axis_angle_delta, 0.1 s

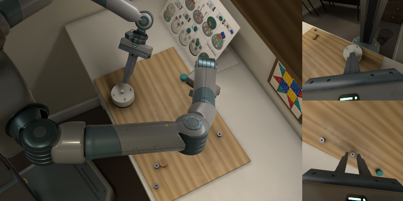R 692 -253 53, 0 0 -100, -20 98 0, 35. L 507 5 99, -64 -31 -71, -43 90 0, 0. Base. Camera 34 -846 1534, 30 42 -86, 79 -61 -2

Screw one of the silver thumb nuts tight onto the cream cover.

right position: 0.1 0.0 -2.1
left position: 0.0 0.0 0.0
base: 0.0 0.0 0.0
